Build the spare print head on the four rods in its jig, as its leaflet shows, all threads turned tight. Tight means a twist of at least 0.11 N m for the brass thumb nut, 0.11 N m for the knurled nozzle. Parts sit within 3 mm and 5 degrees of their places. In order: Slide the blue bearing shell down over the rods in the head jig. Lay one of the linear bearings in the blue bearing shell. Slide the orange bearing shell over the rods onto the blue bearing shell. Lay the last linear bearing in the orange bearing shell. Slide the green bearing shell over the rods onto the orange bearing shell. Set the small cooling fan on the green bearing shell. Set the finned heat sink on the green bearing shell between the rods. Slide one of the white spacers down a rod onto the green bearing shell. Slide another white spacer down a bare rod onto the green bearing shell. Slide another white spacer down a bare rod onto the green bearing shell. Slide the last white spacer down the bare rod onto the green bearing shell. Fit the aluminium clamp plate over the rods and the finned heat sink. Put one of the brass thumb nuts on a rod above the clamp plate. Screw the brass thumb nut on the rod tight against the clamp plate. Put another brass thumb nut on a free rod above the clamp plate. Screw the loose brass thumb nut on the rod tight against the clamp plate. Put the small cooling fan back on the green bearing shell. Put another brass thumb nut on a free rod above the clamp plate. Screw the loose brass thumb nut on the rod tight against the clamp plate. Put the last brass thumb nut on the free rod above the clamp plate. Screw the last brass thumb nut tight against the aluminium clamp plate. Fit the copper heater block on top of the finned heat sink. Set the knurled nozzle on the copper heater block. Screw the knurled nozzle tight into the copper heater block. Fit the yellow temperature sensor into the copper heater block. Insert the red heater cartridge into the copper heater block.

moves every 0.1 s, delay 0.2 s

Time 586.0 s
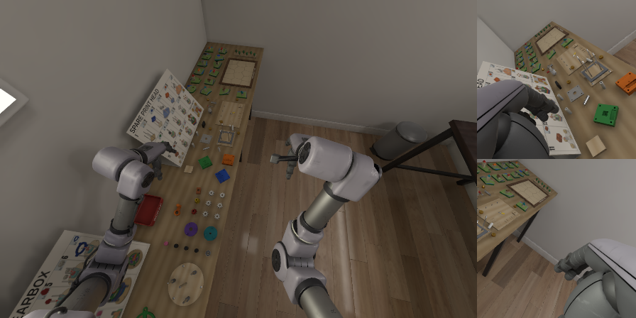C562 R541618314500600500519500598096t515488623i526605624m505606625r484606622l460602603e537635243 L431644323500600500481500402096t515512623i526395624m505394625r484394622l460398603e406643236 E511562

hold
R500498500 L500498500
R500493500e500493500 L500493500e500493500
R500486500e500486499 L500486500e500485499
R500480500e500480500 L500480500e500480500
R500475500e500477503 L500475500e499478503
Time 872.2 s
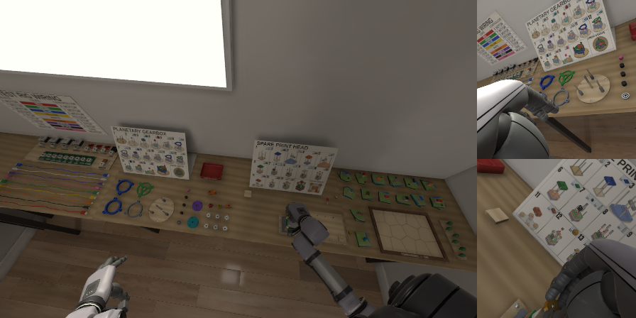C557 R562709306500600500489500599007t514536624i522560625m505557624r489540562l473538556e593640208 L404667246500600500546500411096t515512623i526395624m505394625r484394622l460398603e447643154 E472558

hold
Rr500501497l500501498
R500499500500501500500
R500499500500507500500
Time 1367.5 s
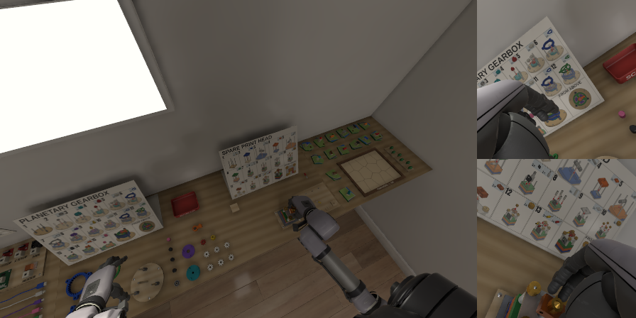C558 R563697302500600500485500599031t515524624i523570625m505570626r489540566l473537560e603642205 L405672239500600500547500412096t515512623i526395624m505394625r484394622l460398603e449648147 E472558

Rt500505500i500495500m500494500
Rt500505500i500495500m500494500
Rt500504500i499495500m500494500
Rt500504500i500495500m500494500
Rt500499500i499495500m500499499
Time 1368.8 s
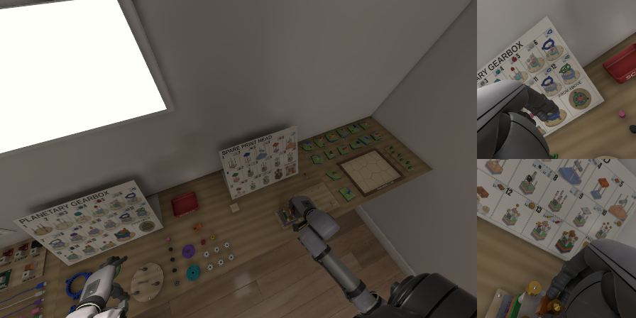C558 R563698302501600500484500599015t515531624i522561625m505561625r489540563l473537557e603641205 L405672239500600500547500412096t515512623i526395624m505394625r484394622l460398603e449648147 E472558

R500500500500491500500
R500500500500491500500r500501497l500501498
R500500500500492500500
Rr500501498l500501498
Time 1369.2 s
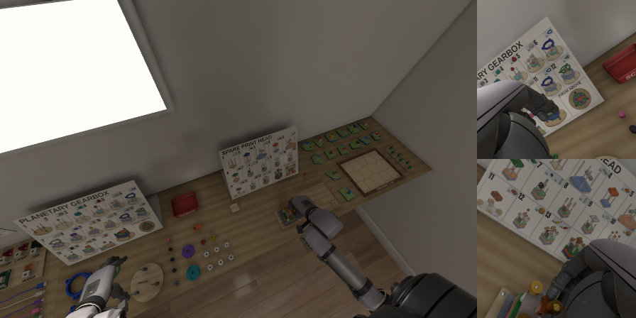C558 R563698302500600500472500596015t515531624i522561625m505561625r489540559l473537555e608639207 L405672239500600500547500412096t515512623i526395624m505394625r484394622l460398603e449648147 E472558

hold
hold
Rr500501499l500501499
hold
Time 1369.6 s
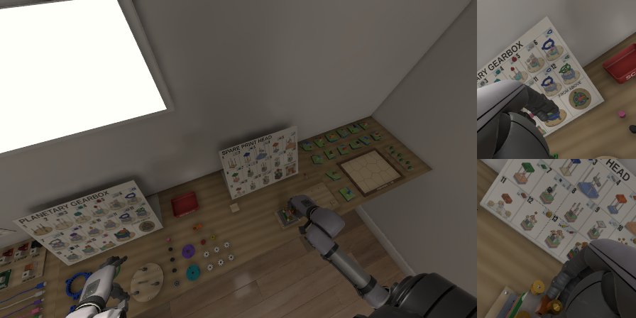C558 R563698302500600500465500594015t515531624i522561625m505560625r488542557l473539552e611638208 L405672239500600500547500412096t515512623i526395624m505394625r484394622l460398603e449648147 E472558

hold
R500499500t501510497i500495499m500495498
Rt500501500i500499500m500499500
R500498500t500499500i500501500m500501500
hold
R500497500t500500499i500501500m500501500
R500495500t500499500i500501500
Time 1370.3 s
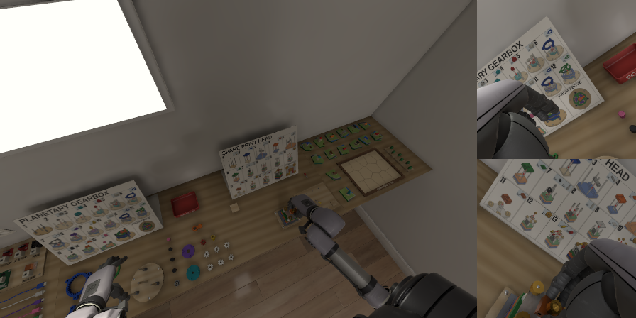C558 R563697302500600500465500594018t515529624i522562625m505562626r488543556l472540552e611638208 L405672239500600500547500412096t515512623i526395624m505394625r484394622l460398603e449648147 E472558

R500491500t500496500i500504500m500504500
R500488500m500505499r500499502l500499502
R500487500t500498500i500504500m500505500r500498505l500499504
R500488499m500503500r500499505l500499505
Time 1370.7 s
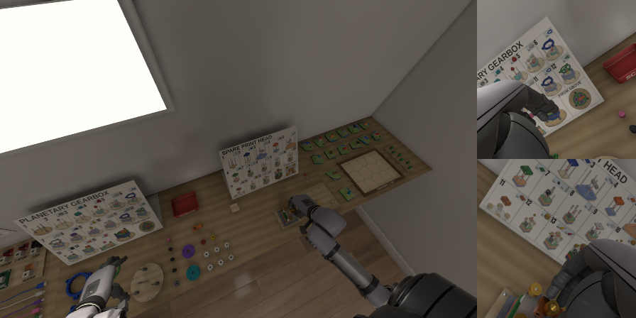C558 R563695302500600500465500594021t515528624i522564625m505563626r488543556l472540552e612637209 L405672239500600500547500412096t515512623i526395624m505394625r484394622l460398603e449648147 E472558

R500492499r500499506l500499505
Rr500499505
Rr500499504
Rl500500501
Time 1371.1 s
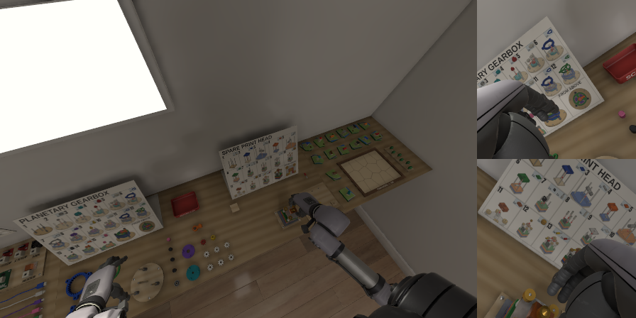C558 R563690302500600500465500594028t515525624i522568625m505568625r489541562l473538557e616635210 L405672239500600500547500412096t515512623i526395624m505394625r484394622l460398603e449648147 E472558

R500499501
R500495501l500500501e501494501 L500495500e500495500
R500487500e500486500 L500487500e500487500
R500480500e501480500 L500479500e500480500
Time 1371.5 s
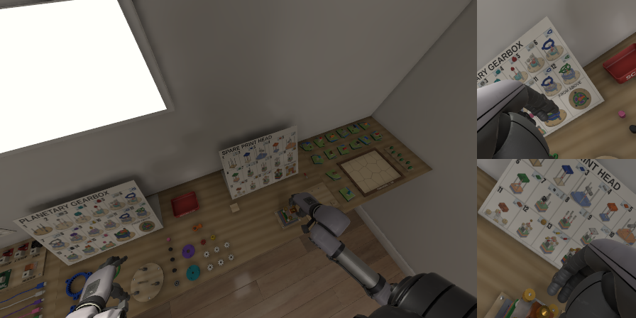C558 R563690302500600500465500594028t515525624i522568625m505568625r489540566l473538559e616635210 L405672239500600500547500412096t515512623i526395624m505394625r484394622l460398603e449648147 E472558

R500476500e501477500 L500476500e499478500
R500477500e501478500 L500478500e500478500
R500483500e498481499 L500483500e502480500
R500491500e498488499 L500490500e502487500
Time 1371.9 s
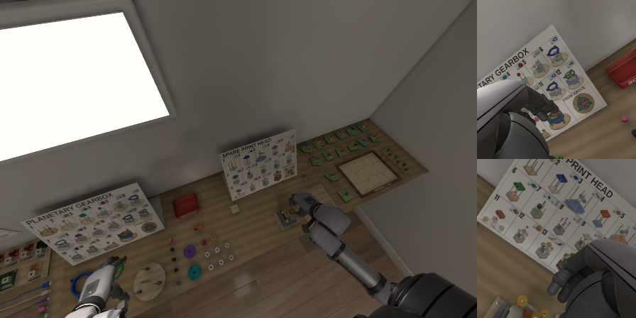C558 R563688305500600500466500594028t515525624i522568625m505568625r489540566l473538560e615633213 L404670244500600500546500411096t515512623i526395624m505394625r484394622l460398603e447647152 E472558

hold
hold
hold
hold
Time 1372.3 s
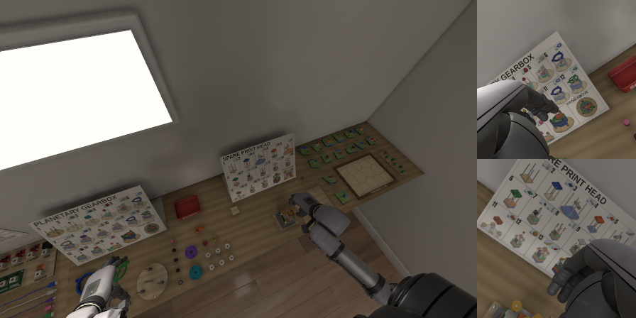C558 R561689305500600500465500594028t515525624i522568625m505568625r489540566l473538560e614634214 L403671242500600500547500412096t515512623i526395624m505394625r484394622l460398603e448647151 E472558

Ri500501500 L500500500
Rt500494502i501508502m500494497
Rt500482502i502520502m500482483
Rt500471500i503528500m500478466
Rt500470497i503527497m500483460
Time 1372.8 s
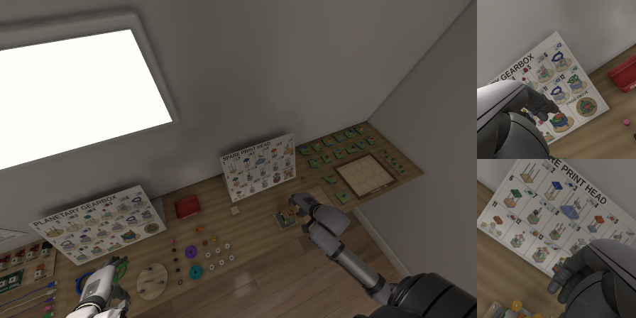C558 R561689305500600500465500594032t515521625i523574627m505564623r489540566l473538560e614633214 L403671242500600500547500412096t515512623i526395624m505394625r484394622l460398603e448647151 E472558

Rm500496473
Rm500498488
Rm500499494
Rm500499495
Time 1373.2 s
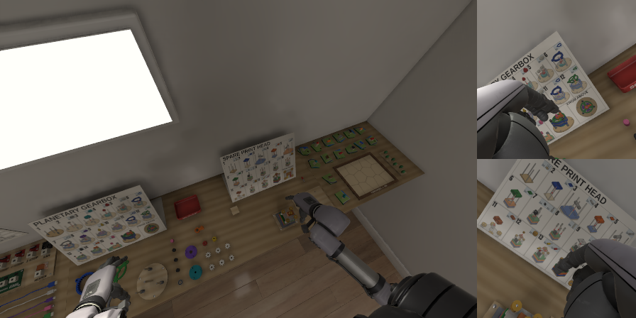C558 R561689305500600500465500594070t515490623i526604625m505544580r489540566l473538560e614634214 L403671242500600500547500412096t515512623i526395624m505394625r484394622l460398603e448647151 E472558

hold
R504502501500502500500t500508501i499493501
R512509504500508500500t500511501i499490501
R522517507500514500500t500513501i499489501
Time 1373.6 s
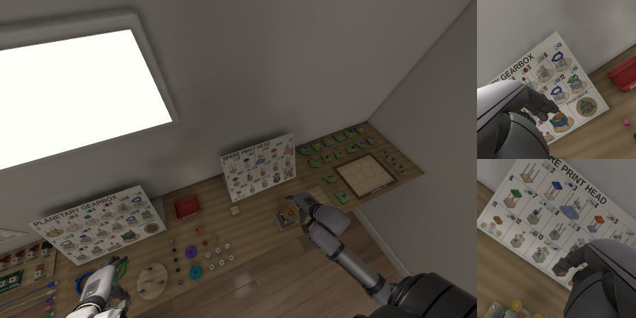C558 R561689305500600500465500594070t515488623i526604625m505543574r489540566l473538560e614634214 L403671242500600500547500412096t515512623i526395624m505394625r484394622l460398603e448647151 E472558

R528522509500518500500t500511497i499490498
R532525510500520500500t500511491i499490493
R531525511501520500500t500510487i499490489
R532526511501521499500t500510488i499491487
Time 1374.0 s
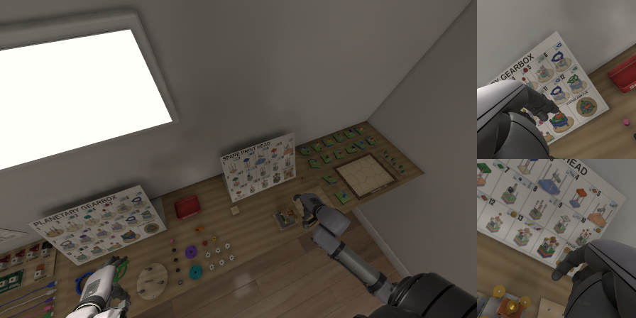C558 R570695308500600499483501599049t515503624i524591625m505543574r489540566l473538560e616632215 L403671242500600500547500412096t515512623i526395624m505394625r484394622l460398603e448647151 E472558

R532526510500521499500t500510493i499491491
R532526510500521500500t500510497i499491496
R533525511500521500500t500510499i499490499
R533526511500521499500t500510500i499490500
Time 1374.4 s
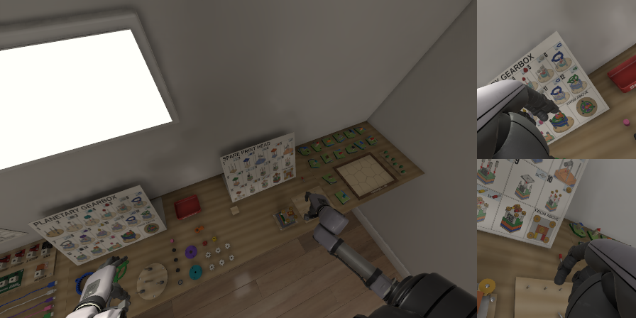C558 R585708313500600500517501599025t515519609i523575610m505543574r489540566l473538560e615633218 L403671242500600500547500412096t515512623i526395624m505394625r484394622l460398603e448647151 E472558

R532525510501521499500t501502499i500497499
R530524509501520499500t500494500i500499500
R527522509500518499500t500496500i500498500
R523519508500515499500t500501500i500497500
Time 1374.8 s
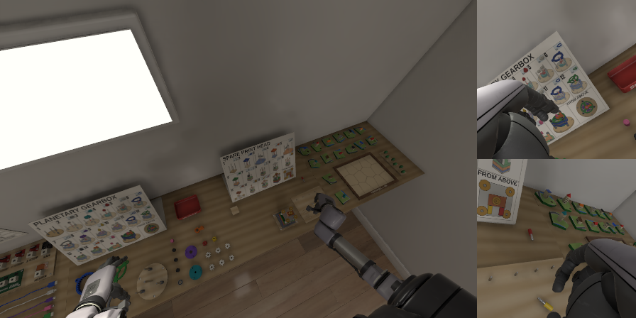C558 R599719318499600500547500588013t516527608i523566609m505543574r489540566l473538560e612637224 L403671242500600500547500412096t515512623i526395624m505394625r484394622l460398603e448647151 E472558

R517513506500511500500t500504500
R512509503500507500500t500505500
Rt500504498i500496498
R501501500500501499500t501512495i499488494m500500497r500501498l500500498
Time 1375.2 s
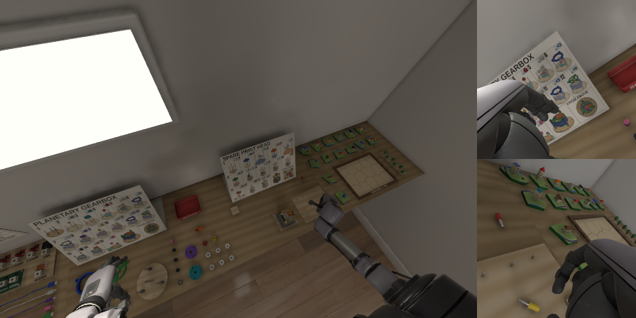C558 R608726321499600500563500577012t516526609i522564609m505543574r489540566l473538560e608640230 L403671242500600500547500412096t515512623i526395624m505394625r484394622l460398603e448647151 E472558

Rt499500500i500501501m500501500r500500501l500499500
R499500500500500500500t499498502m500500501r500500501l500500501
Rl500500501
hold
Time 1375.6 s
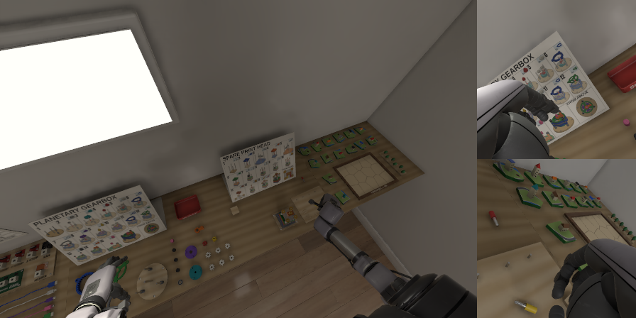C558 R609727321500600500565500576004t516532607i522559608m505544573r489540565l473537559e608640230 L403671242500600500547500412096t515512623i526395624m505394625r484394622l460398603e448647151 E472558

hold
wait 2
R499505502500503500500
R498511503500507500500
R497517504500509500500
